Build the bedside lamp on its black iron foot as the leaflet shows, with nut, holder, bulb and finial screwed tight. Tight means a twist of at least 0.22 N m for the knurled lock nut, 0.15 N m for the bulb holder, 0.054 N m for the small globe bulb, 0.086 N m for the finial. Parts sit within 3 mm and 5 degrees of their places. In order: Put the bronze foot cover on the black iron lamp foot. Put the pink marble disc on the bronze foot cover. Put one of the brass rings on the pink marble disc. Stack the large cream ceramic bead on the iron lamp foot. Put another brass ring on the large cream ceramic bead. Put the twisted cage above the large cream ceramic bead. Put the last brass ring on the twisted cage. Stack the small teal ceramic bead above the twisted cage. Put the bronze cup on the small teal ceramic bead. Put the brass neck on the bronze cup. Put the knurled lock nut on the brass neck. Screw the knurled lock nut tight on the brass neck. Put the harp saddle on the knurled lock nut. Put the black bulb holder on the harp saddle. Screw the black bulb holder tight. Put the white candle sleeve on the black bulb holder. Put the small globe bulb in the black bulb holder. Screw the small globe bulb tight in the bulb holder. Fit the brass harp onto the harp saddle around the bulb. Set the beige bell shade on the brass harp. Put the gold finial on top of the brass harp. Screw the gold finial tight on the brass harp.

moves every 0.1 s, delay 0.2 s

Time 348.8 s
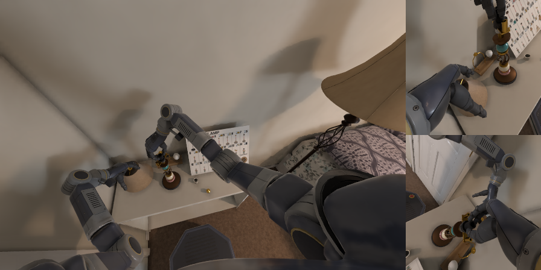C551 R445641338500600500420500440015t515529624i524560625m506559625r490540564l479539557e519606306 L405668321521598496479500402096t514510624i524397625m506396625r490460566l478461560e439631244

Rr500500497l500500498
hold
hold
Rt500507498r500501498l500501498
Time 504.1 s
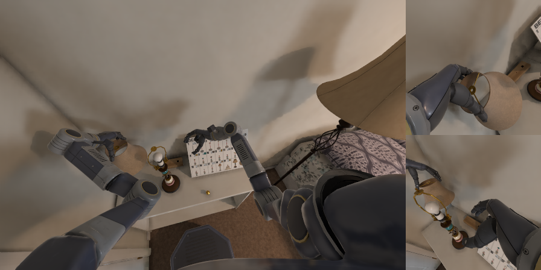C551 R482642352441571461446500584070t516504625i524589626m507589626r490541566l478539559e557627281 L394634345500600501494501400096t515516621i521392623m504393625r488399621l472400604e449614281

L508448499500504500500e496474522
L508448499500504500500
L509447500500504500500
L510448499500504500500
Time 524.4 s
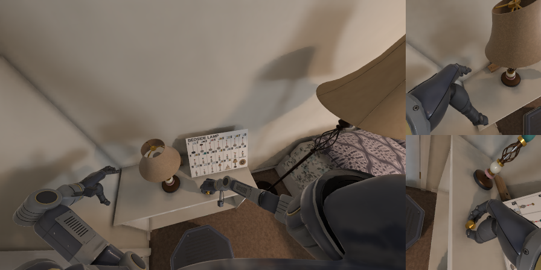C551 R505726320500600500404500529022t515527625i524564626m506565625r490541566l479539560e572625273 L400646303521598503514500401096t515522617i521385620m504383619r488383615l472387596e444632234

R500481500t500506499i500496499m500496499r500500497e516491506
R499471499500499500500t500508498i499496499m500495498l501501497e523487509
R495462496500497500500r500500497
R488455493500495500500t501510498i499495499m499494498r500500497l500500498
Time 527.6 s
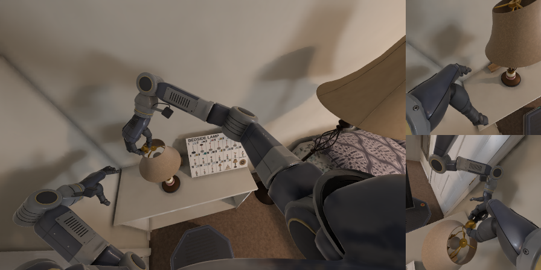C551 R441607327500600499435499424019t515530625i524564625m506563626r490543556l478542551e525575326 L401647302521598503514500401096t515522617i521384620m504383619r488383615l472387596e445632234

hold
hold
R502499499501500500500
R502500500
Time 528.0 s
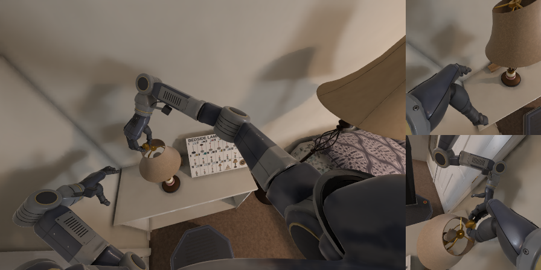C551 R439611332500600499440500420019t515530625i524565625m506563626r490543556l478542551e520573324 L401647302521598503514500401096t515522617i521384620m504383619r488383615l472387596e445632234

hold
hold
hold
hold
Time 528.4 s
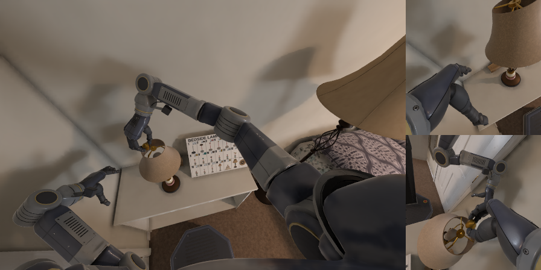C551 R439611332500600500440500420019t515530625i524565625m506563626r490543556l478542551e520573324 L400647302521598503514500401096t515522617i521384620m504383619r488383615l472387596e445632234

R502499498
R503499498t500512496m500493497
hold
hold
hold
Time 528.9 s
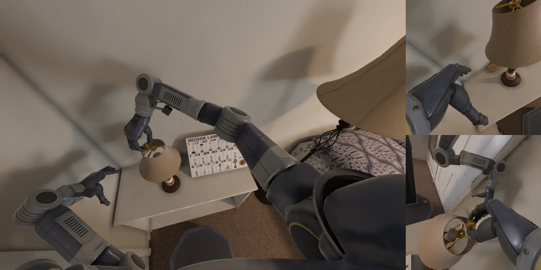C551 R440611332500600500440500420019t515530624i524565625m506563625r490543556l478542551e521573325 L400647302521598503514500401096t515522617i521384620m504383619r488383615l472387596e445632234

R506499504e503496502
R510499509
R511501510
R509503507
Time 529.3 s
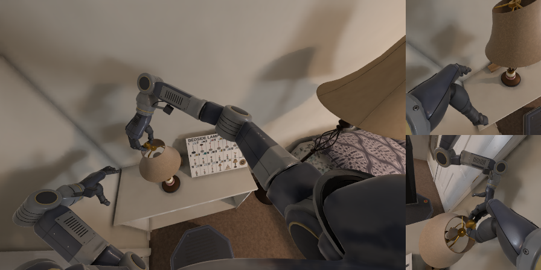C551 R441611333500600500440500420019t514530624i524564625m506563625r490543556l478542551e522573325 L401646302521598503514500401096t515522617i521384620m504383619r488383615l472387596e445632234

R505505503
R502505500
R501506498
R501506498
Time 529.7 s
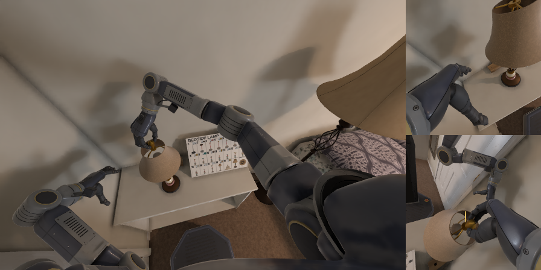C551 R443612336500600500440500420019t514530624i524564625m506563625r490543556l478542551e523573325 L400646302521598503514500401096t515522617i521384620m504383619r488383615l472387596e445632234

R502504499 Li501498498
Li501498498
R502500499 Li500498498
Li500497497
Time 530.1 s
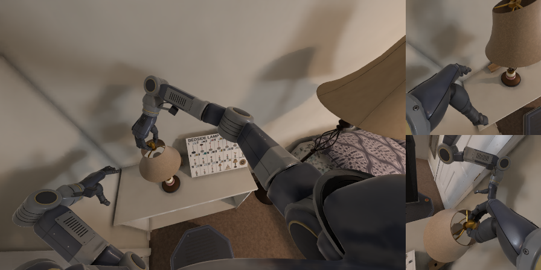C551 R443615336500600500440500420019t514530624i524564625m506563625r490543556l478542551e523574325 L400646302521598503514500401096t515522617i521384620m504383619r488383615l472387596e445632234

Li500496497
Li500496497
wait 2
R501500498500506500500
R501500497500514500500
R501500498500523500500
R502500499500531500500e531512503
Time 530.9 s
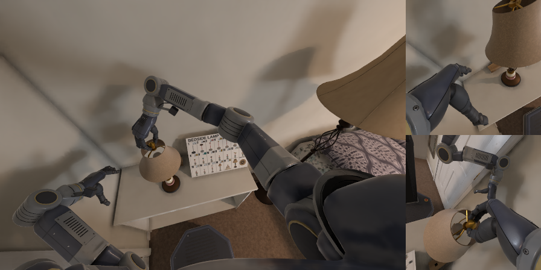C551 R443615336500600500437500422019t514530624i524564625m506563625r490543556l478542551e524575325 L401646302521598503514500401096t515522617i521385620m504383619r488383615l472387596e445632234

R502500499500540500500
R502500498500546500500
R502500498500547501500
R502500498500545501500
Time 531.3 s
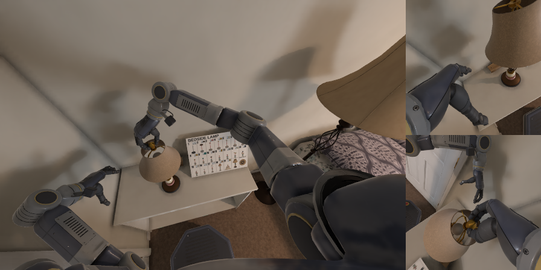C551 R443615336501600500413501451019t514530624i524564625m506563625r490543556l478542551e537580327 L400646302521598503514500401096t515522617i521385620m504383619r488383615l472387596e445632234

R501500498500545500500
R500500499500545500500
R500500499500546500500t502513497i499496499m500493497
R501500498500548499500
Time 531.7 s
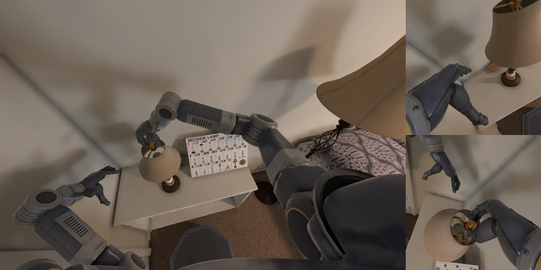C551 R444615336500600500404500527019t514530624i524564625m506563625r490543556l478542551e544582327 L400646302521598503514500401096t515522617i521385620m504383619r488383615l472387596e445632234

R501500499500549499500e464496497
R500500499500549499500
R500500499500550499500e454495490
R501500498501550499500
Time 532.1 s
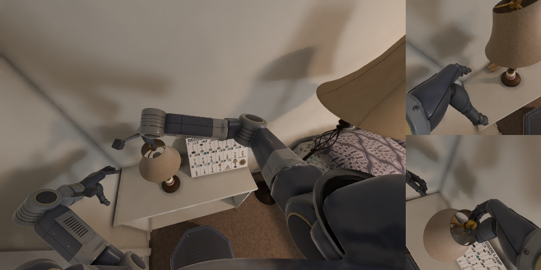C551 R444615335500600500445500583019t514530624i524564625m506563625r490543556l478542551e534582326 L400646302521598503514500401096t515522617i521385620m504383619r488383615l472387596e445632234

R502500498501537499500
R502500498500517499500
hold
hold
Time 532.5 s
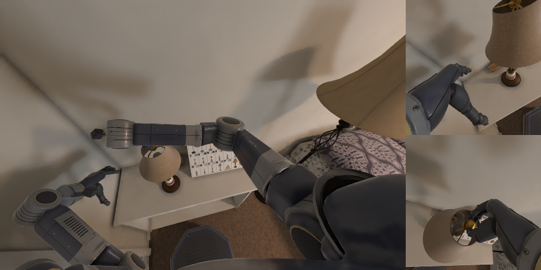C551 R444615335499600500509500600019t514530624i524565625m506563625r490543556l478542551e517581321 L401646303521598503514500401096t515522617i521385620m504383619r488383615l472387596e445632234

Rt502512497
Rt501506499i499498500m500496499
R501500499500499500500t499500500i500501500m500501500
Rt500498500i500502500m500502500
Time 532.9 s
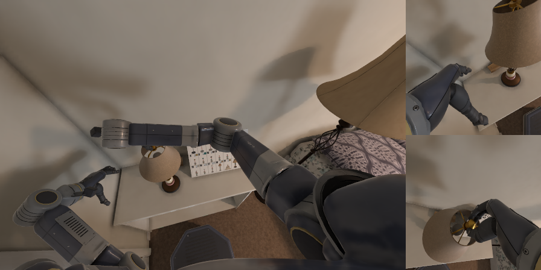C551 R444615335500600500512500599019t515530624i524565625m506563625r490543556l478542551e516581321 L400646303521598503514500401096t515522617i521385620m504383619r488383615l472387596e445632234

R501500499500497500500t500497500i500503500m500503500
R501499500500482500500t500496500i500504500m500504500e516497508
R501499500500465500500t500494500i500505500m500506500r500499502l500499502
R502499500500457500500m500505500r500497504l500499503
